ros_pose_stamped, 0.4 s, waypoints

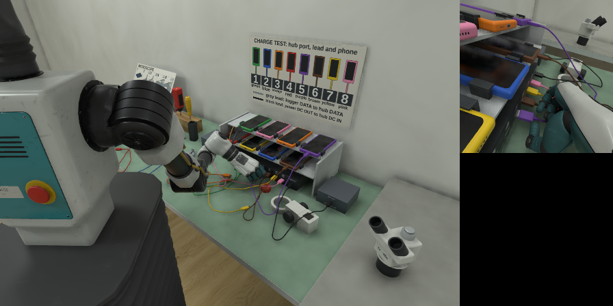R 489 -414 768, 22 -40 -89, -68 -72 15, 9, tips 17 30 106, 18 65 108, 6 44 74, -10 40 66, -21 39 59. Base. Camera -420 -365 1442, 85 6 -52, 5 -100 -4
pose: {position: {x: 0.4885, y: -0.4139, z: 0.7677}, orientation: {x: 0.909, y: -0.345, z: 0.179, w: 0.151}}
gripper: {position: 0.0092}
thumb: {thumb_x: 0.0170, thumb_y: 0.0299, thumb_z: 0.1061}
index: {index_x: 0.0177, index_y: 0.0645, index_z: 0.1077}
middle: {middle_x: 0.0060, middle_y: 0.0435, middle_z: 0.0738}
ring: {ring_x: -0.0098, ring_y: 0.0404, ring_z: 0.0658}
little: {little_x: -0.0214, little_y: 0.0393, little_z: 0.0593}
base: {forward: 0.0000, left: 0.0000, turn_left: 0.000}

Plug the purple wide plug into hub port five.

pose: {position: {x: 0.4884, y: -0.4140, z: 0.7680}, orientation: {x: 0.909, y: -0.345, z: 0.180, w: 0.151}}
gripper: {position: 0.0004}
thumb: {thumb_x: 0.0170, thumb_y: 0.0349, thumb_z: 0.1061}
index: {index_x: 0.0189, index_y: 0.0562, index_z: 0.1079}
middle: {middle_x: 0.0060, middle_y: 0.0439, middle_z: 0.0735}
ring: {ring_x: -0.0098, ring_y: 0.0406, ring_z: 0.0656}
little: {little_x: -0.0207, little_y: 0.0393, little_z: 0.0595}
base: {forward: -0.0001, left: 0.0000, turn_left: 0.000}
